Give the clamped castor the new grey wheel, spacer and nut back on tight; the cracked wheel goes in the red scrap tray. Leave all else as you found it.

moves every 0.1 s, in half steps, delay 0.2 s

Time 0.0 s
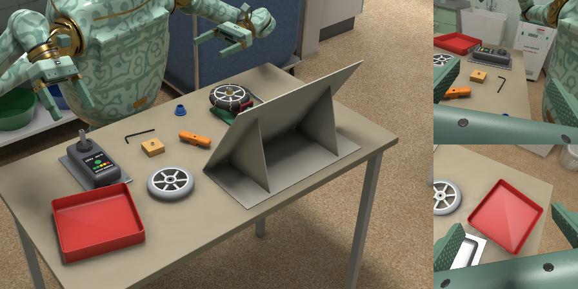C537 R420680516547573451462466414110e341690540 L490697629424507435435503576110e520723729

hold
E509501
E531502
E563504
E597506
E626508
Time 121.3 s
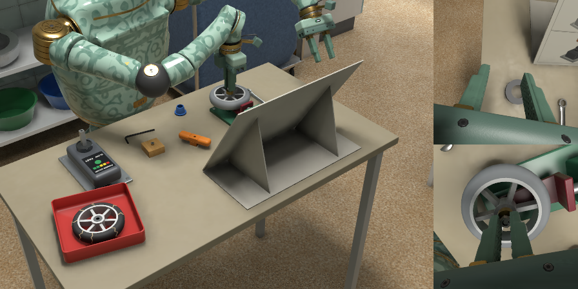C537 R508727622500600501544501410012e457691574 L580712637529577443411500454041e533686732

R498498501500610500500
R498498501500616500500
R498498501500616500500
R498498501501616502500
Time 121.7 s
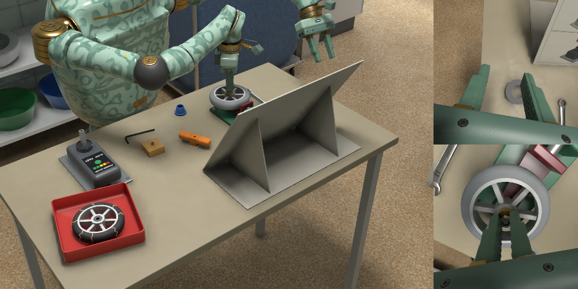C537 R508727622500600500471500404012e456683572 L580712637529577443411500454041e533686732

R499498503501616502500
R499500503499616503500
R499500503498614501500
R499500503498616501500
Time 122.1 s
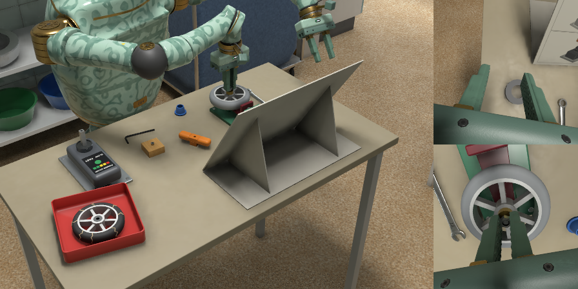C537 R508727622500600501409500458012e456674571 L580712637529577443411500454041e533686732

R499500503500616500500
R499500503500616500500
R499500503501616502500
R499500503501616502500
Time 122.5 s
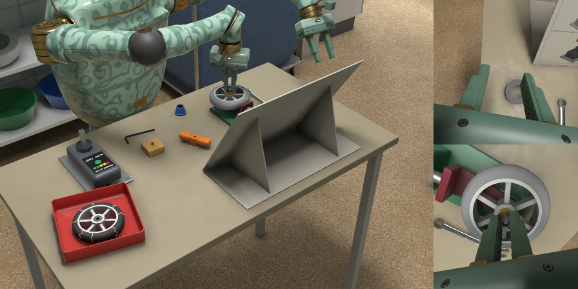C537 R508727622500600500408500539012e455665572 L580712637529577443411500454041e533686732

R499500503498616501500
R501500502498616501500
R501500502500616500500
R500500500500616500500e496482508
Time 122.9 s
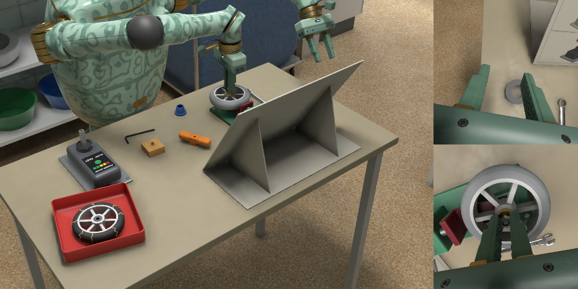C537 R508727622500600500467500595012e454656576 L580712637529577443411500454041e533686732

R500500500500616500500e501498502
R500500500500616500500e501506496
R500500500498616501500e500502500
R500500500498614501500e501500502
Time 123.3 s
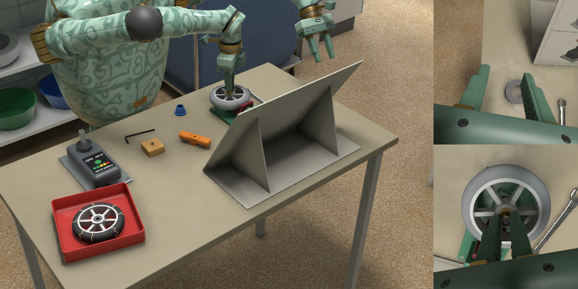C537 R508727622500600501549499587012e454653577 L580712637529577443411500454041e533686732

R500500500498614501500e500494506
R500500500500604500500
R500500500500588500500
R500500500498554501500
